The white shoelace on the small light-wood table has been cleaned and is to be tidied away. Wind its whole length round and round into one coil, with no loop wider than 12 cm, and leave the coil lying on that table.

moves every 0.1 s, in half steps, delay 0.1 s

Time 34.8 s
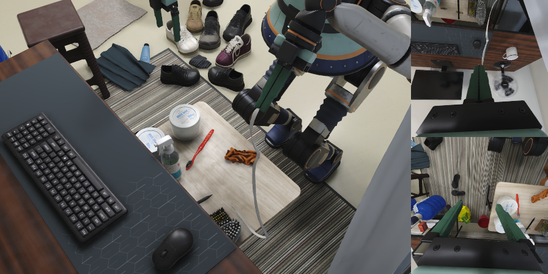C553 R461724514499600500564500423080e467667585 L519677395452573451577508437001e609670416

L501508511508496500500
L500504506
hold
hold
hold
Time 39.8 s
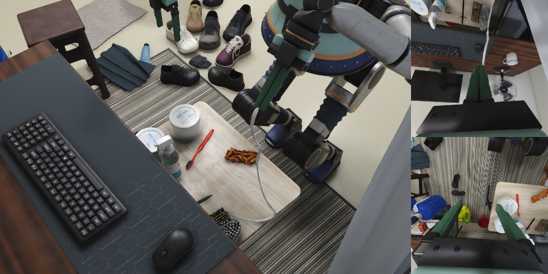C553 R461724514499600500564500423080e467667585 L519678397453575454578512439001e608670416

hold
L494502507503496503500
L485504514509492505500
L477508522514490508500
L474510526516486509500
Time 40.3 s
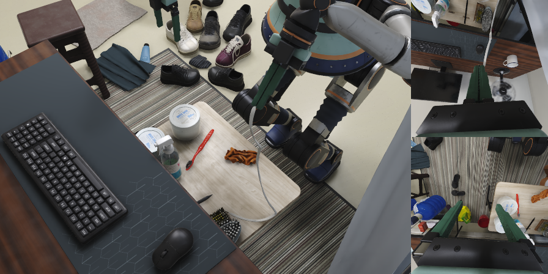C553 R461724514499600500564500423080e467667585 L517679399453576455580516443001e607670416

L472516523520482510500
L472522523522480511500
L476528518522478511500
L481528513518480510500
L487524509515484506500
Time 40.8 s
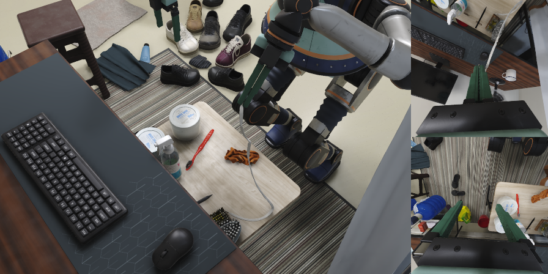C553 R461724514499600500564500423080e467667585 L511684404453579461586532460001e600671416

L492520506511488505500
L493514504509490505500
L496510501506494502500
hold
hold
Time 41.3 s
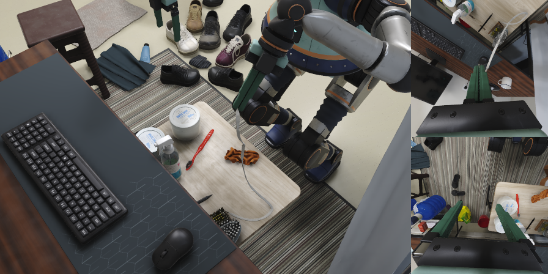C553 R461724514499600500564500423080e467667585 L508689406454581464588539474001e599673416

L499500502500500500500
hold
L500500500
hold
hold
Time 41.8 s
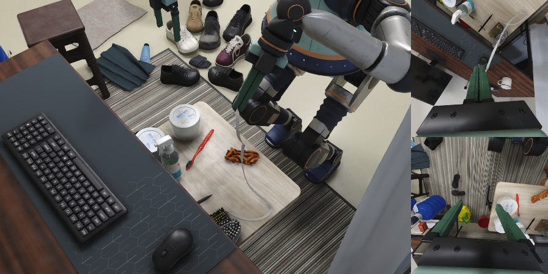C553 R461724514499600500564500423080e467667585 L508689406454581464588539474001e598673416

hold
hold
hold
hold
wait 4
L492512491499498502500
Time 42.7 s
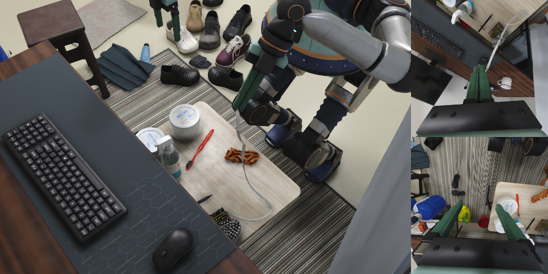C553 R461724514499600500564500423080e467667585 L508689406454581464588539474001e599673416

L483524480496498505500
L477536472494498507500e506514495
L476538470495496509500
L477542466497492512500
L484544464500488513500
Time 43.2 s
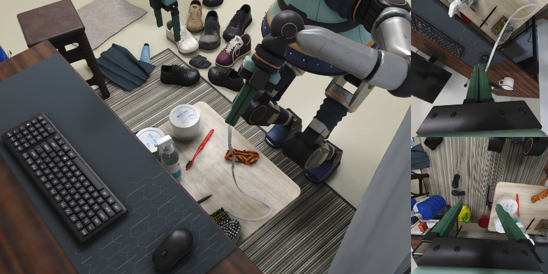C553 R461723514499600500564500423080e467667585 L503696400450577460587543475001e599676415

L495538469507482512500
L505530475511476512500
L516522482516474511500
L524518488520472510500
L531512493521470508500
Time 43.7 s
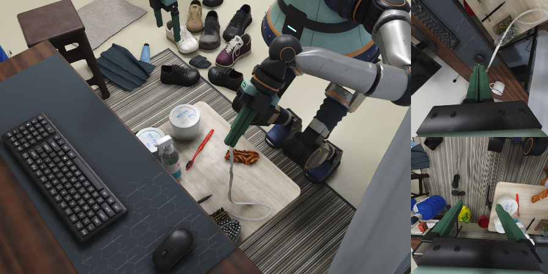C553 R461724514499600500564500423080e467667585 L504705393451576457585553497001e601682414

L533510495521468508500
L534508498521470506500
L534508500524470505500
L535506502524470505500
L535506502522468504500
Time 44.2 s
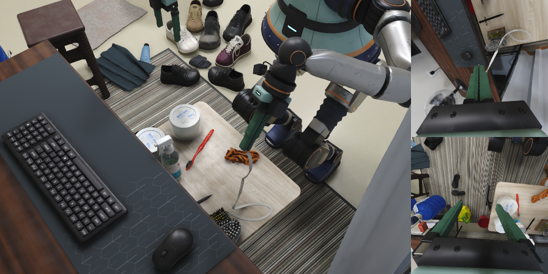C553 R461724514499600500564500423080e467667585 L512708392457581459578556528001e605683413

L534508504522468504500
L534508506520468504500
L533510508520468502500
L533512508520468502500
L533516510523468501500
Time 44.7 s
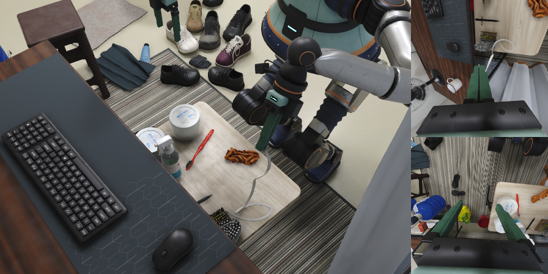C553 R461724514499600500564500423080e467667585 L522710393467588465561548563001e608684413

L532520512521468500500
L529524515521470498500
L526528518522470496500
L521534521522468496500
L516540524522468496500
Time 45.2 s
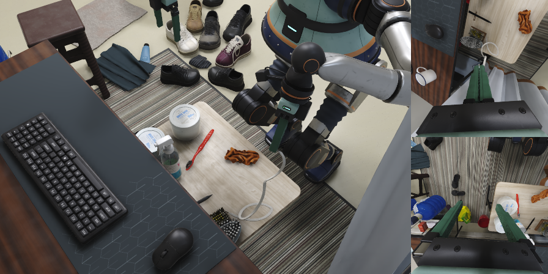C553 R461724514499600500564500423080e467667585 L530716397478594474539533586001e610685413

L512544524520468496500
L507546525520468496500
L501544525518468497500
L499542525516466496500
L496538522513466498500
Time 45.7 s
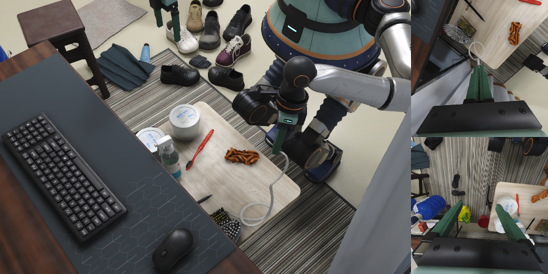C553 R461724514499600500564500423080e467667585 L532727403486598486514516598001e609689412

L494536521511464499500
L492534519511462499500
L491528516508464500500e490506499
L492524514506466500500e492502500
L492518512506470502500
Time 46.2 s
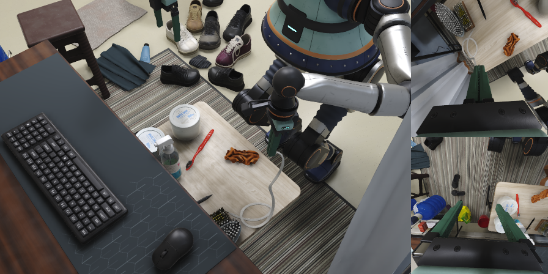C553 R461724514499600500564500423080e467667585 L530737409492599492477506597001e606692412

L493516510504474501500
L494512507502478501500
L496508505502486501500
L499504502502492501500
L499502502502494501500
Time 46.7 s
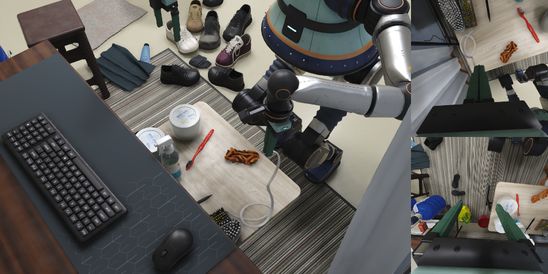C553 R461724514499600500564500423080e467667585 L529740411493600494459503591001e604693413

hold
L500502500500498500500
L500502500500498500500
L500502500500498500500
L498500501500498500500
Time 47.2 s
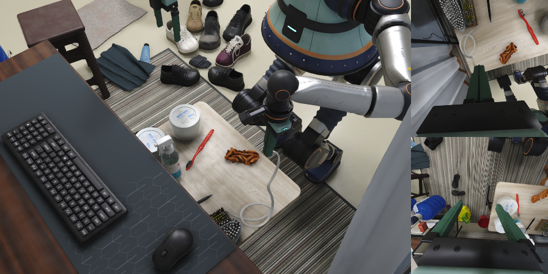C553 R461724514499600500564500423080e467667585 L529741411493600494456502590001e604693413

hold
L500500500
hold
hold
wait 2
L499502502500494500500
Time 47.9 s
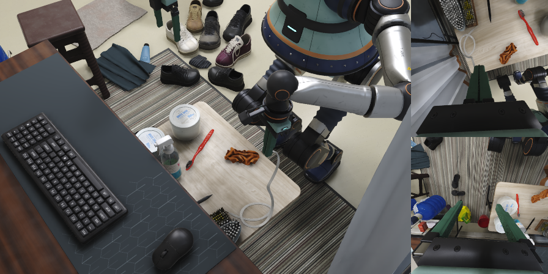C553 R461724514499600500564500423080e467667585 L529741411493600494455502589001e604694413

L497502503500490500500
L494502507502486501500
L491504508502480501500
L489504509504474501500
L488506511504472501500
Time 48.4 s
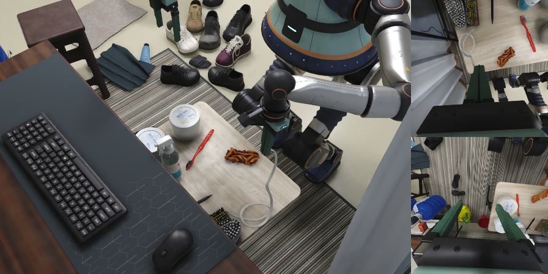C553 R461724514499600500564500423080e467667585 L528741413493600494446502584001e602694413

L486506512504468501500
L485506514504464501500
L485506514503462503500
L486506512501464502500
L485506514502464501500
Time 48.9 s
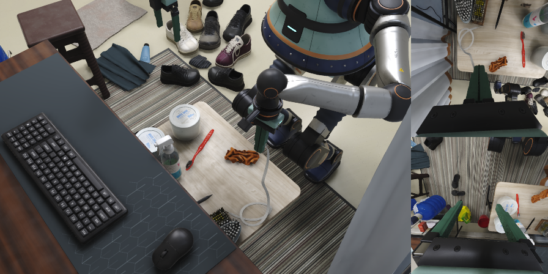C553 R461724514499600500564500423080e467667585 L524743416494600495420498560001e598695413

L485508514504464501500
L485508514503462503500
L485508514503464503500
L485508514504464501500
L486508512504462501500
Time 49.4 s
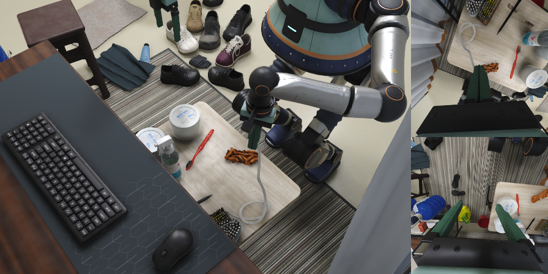C553 R461724514499600500564500423080e467667585 L520745420494600496405495530001e594696414

L486508512502464501500
L486510512502464501500
L487510515504464501500
L488510513503464503500
L486510512501464502500
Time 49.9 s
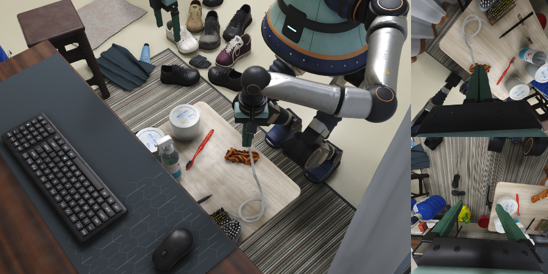C553 R461724514499600500564500423080e467667585 L516748424494600497400494496001e590698415

L485512514502464501500
L488512513504464501500
L488514513504462501500
L488514513502462501500
L490516512502464501500
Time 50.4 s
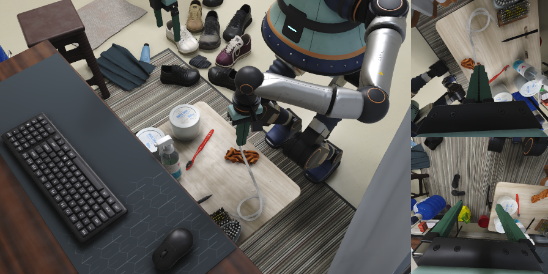C553 R461724514499600500564500423080e467667585 L512751428495600497408494462001e586700417

L492520512502464501500
L493526510502466501500
L498534506502470501500e499510502
L502542501502476501500
L502548494
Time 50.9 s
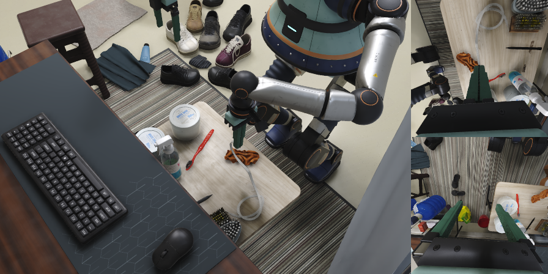C553 R461723514499600500564500423080e467667585 L511758430495600497424495435001e584703418

L501554488499498502500
L497552480497504503500
L490550476496506507500
L484548476493508508500
L480546475493506510500
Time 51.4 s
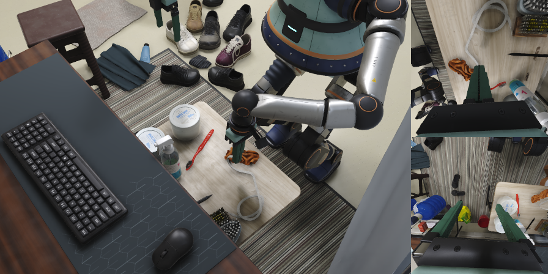C553 R461724514499600500564500423080e467667585 L510772426492600495424491435001e586709418

L477542479492504512500
L477542479490502514500
L476538476489500517500
L476532474489496517500
L481526472490488518500
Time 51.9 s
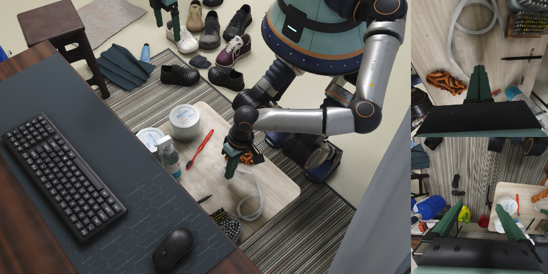C553 R461724514499600500564500423080e467667585 L504783420479597487425476438001e586714420

L485522473495480517500
L495516475500476515500
L503508482503476511500
L506504487502480507500
L507506490503484503500
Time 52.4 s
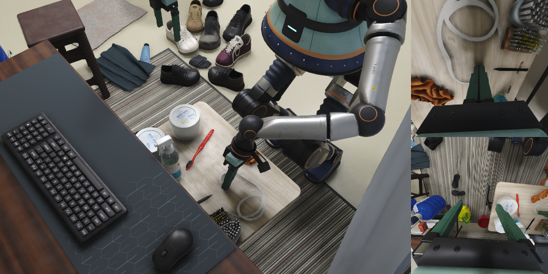C553 R461723514499600500564500423080e467667585 L501787414470593481442466426001e590718420

L507506492502490501500
L507506492500494500500
hold
hold
hold
L503504497499498498521
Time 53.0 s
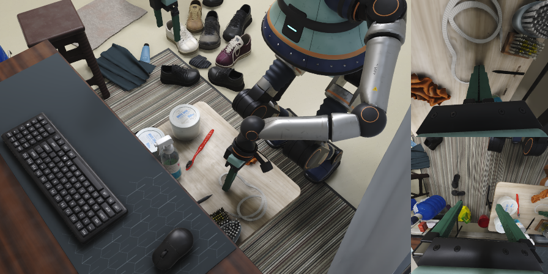C553 R461724514499600500564500423080e467667585 L502787413469593480447466422001e591719420

L503500497499498498540
L503502503501500498538
hold
hold
hold
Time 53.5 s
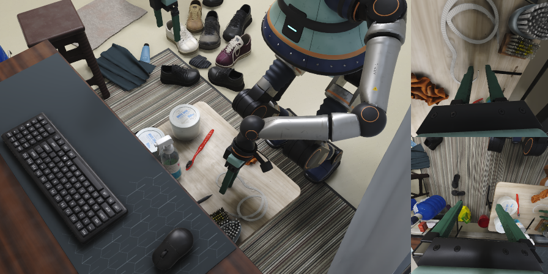C553 R461724514499600500564500423080e467667585 L501786412469593479448465422032e590718420

L507514511
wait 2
L507512511
L507498511
L507484512503502497500
L500476508499508496500
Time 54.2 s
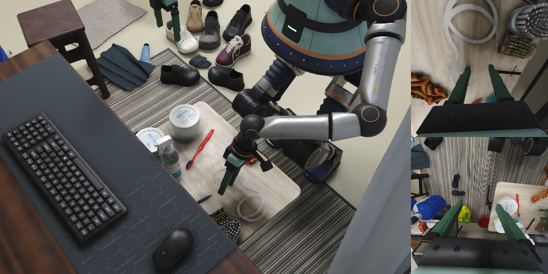C553 R461724514499600500564500423080e467667585 L502785413470593479448465422043e591718420

L496480507497518495497
L495490509495526494500
L497494512494532492497
L496494513492536491500e490484497
L494496513492536491500
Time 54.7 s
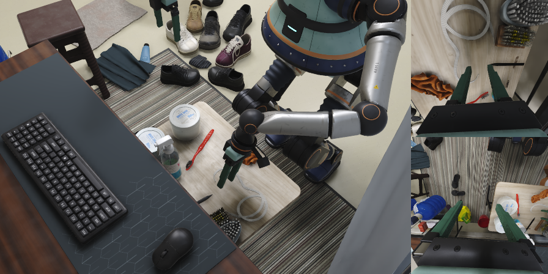C553 R461723514499600500564500423080e467667585 L501781415471594482433466434038e590715419

L494496513492536491500
L496496513494536492496
L494496513494536492500
L494496513492534491497
L494496513492534491500
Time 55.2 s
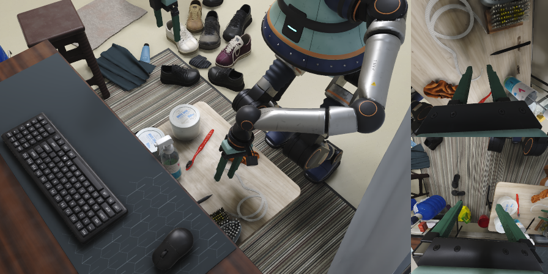C553 R461724514499600500564500423080e467667585 L500780418472595485413468463034e587713419

L494496513492536491500
L494496513492536491500
L496496513492536491496
L496496513492536491500
L494496513494534492500
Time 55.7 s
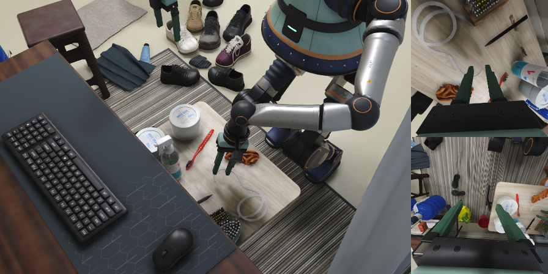C553 R461724514499600500564500423080e467667585 L498779422475596487404474496027e584711420

L495496511494532492500
L495496509494528492497
L498498508495520494500
L498500506499512498500
hold
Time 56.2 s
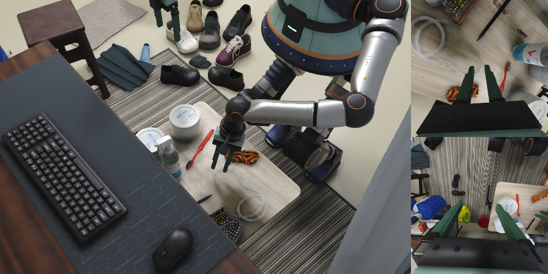C553 R461724514499600500564500423080e467667585 L497778425478597488405481524024e581709420

L499498502500502500500
L500498500498502499500
L500500500498502499500
hold
hold
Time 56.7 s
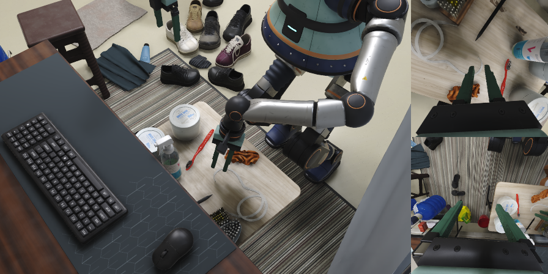C553 R461724514499600500564500423080e467667585 L497778425478597488406482527024e580709421

L500502500501504498500
L499502502501510498500
L501504504499518496500
L500506506500526492500
L500508506501530490500
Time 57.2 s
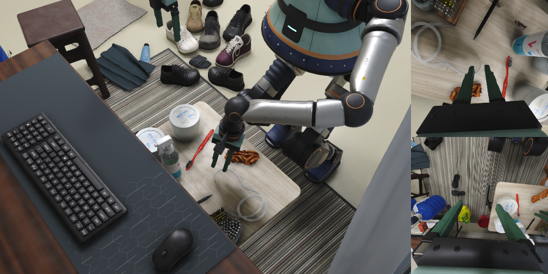C553 R461724514499600500564500423080e467667585 L497778426479597489408484535024e580709421

L500508506501534490497
L502508507501534490500
L502508509501534490500
L500510508498536491500
L500510508499536489500
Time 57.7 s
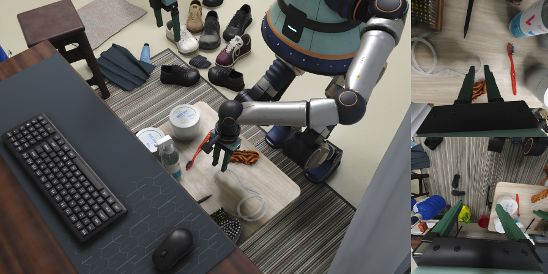C553 R461724514499600500564500423080e467667585 L497781428487599496423492564021e576709423

L500508508501536490500
L502508509501534490500
L502510509501534490497
L500510506501534490500
L501508504498532491500
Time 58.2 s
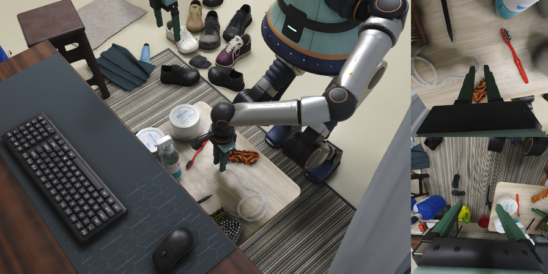C553 R461724514499600500564500423080e467667585 L498783430495600500448498585018e571709425

L501508504500524494500
L501512504501514496500
L501516502
L499518502
L498516499
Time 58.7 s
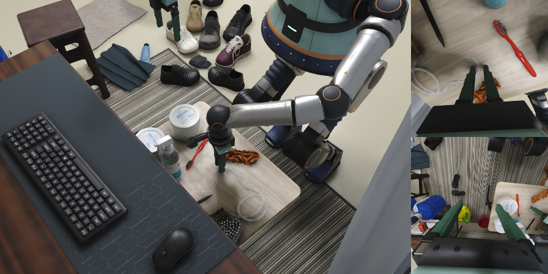C553 R461724514499600500564500423080e467667585 L498786431500600500462500592018e568710428

hold
hold
hold
L502502501500500500482
hold
L500502500
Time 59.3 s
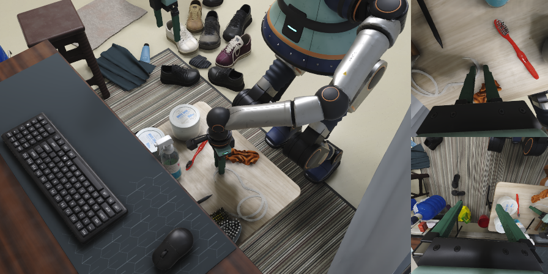C553 R461724514499600500564500423080e467667585 L498788431499600500462500592013e568711428

hold
hold
hold
L502500494500494500500
L503498488500488500500
L506498481500480500500
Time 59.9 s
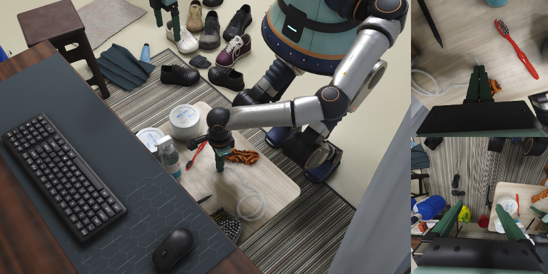C553 R461724514499600500564500423080e467667585 L498788431499600500461500592001e568711428

L505496476500476500500
L506496473500472500500
L507496471501466498500
L507498469501464498500
L503498470500462500500
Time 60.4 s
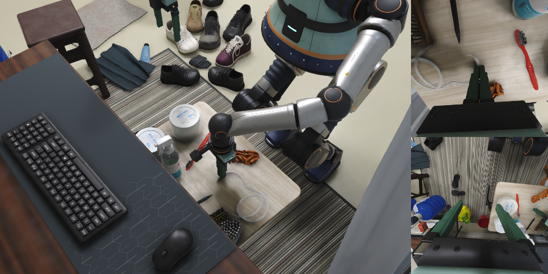C553 R461724514499600500564500423080e467667585 L499788424500600500439500579001e569711427

L502498471502462501500
L500498473502464501500
L500500473502464501500
L499500475502462501500
L499500477502462501500
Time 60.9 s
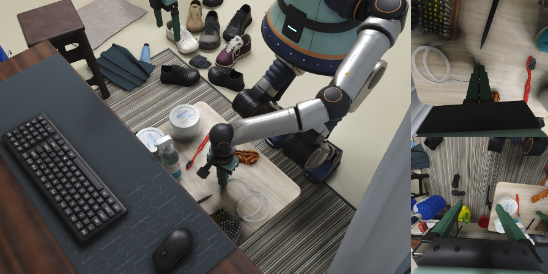C553 R461724514499600500564500423080e467667585 L500787416500600502416499554001e569711428

L499500477502462501500
L499500477504462501500
L501500477508464502500
L502500478510466503500
L502498480512468501500
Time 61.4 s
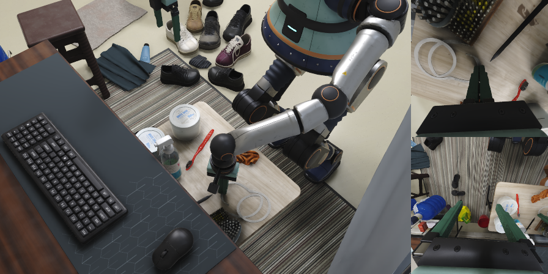C553 R461724514499600500564500423080e467667585 L500787411499600504403498524001e567711429

L503498482512470501500
L505498485512476501500
L506500487512482501500
L503500490510486501500
L502500494506490500500
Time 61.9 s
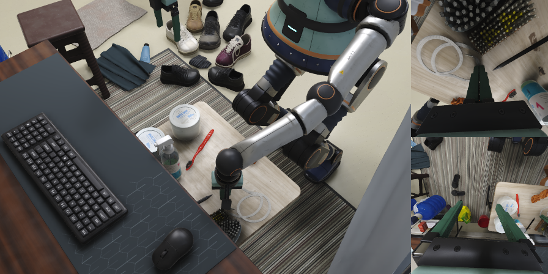C553 R461724514499600500564500423080e467667585 L501787405494599516400495495001e564711432

hold
L501500498502498501500
hold
hold
hold
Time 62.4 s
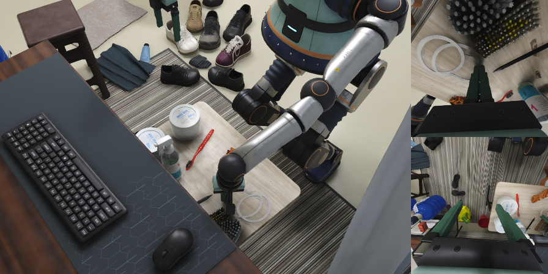C553 R461724514499600500564500423080e467667585 L501787404493598519401495490001e561711434

L504500495499504504500
L505500491498506506500
L508500488500506506500
L505500489500506506500
L508500488500504506500
